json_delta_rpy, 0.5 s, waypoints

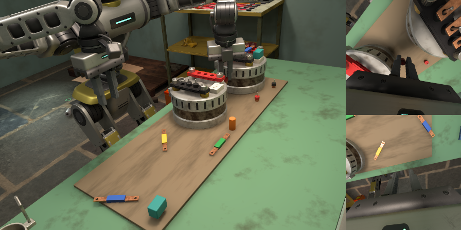R 360 -314 1033, 0 0 -100, 1 -100 0, 30. L 461 87 942, -6 9 -99, 80 59 0, 14. Base. Camera 890 -689 1338, -56 64 -52, 79 61 -10

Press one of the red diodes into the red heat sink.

{"right": {"position": {"x": 0.1, "y": 0.3, "z": -0.1}}, "left": {"position": {"x": -28.4, "y": -61.1, "z": 68.1}, "rotation": {"roll": 0.1, "pitch": 0.2, "yaw": 42.7}, "grip": 0.00}}
